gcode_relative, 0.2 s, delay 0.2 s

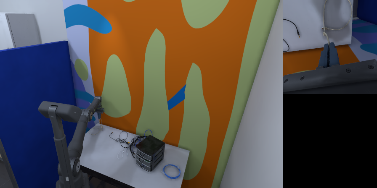R 745 -314 164, 1 -1 -100, 62 78 0, 3. Camera -946 -96 1227, 84 -35 -42, -37 -93 4

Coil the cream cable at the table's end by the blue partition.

G91 G1 X7.2 Y29.4 Z-24.2 A0.0 B0.1 C5.0 S3.7
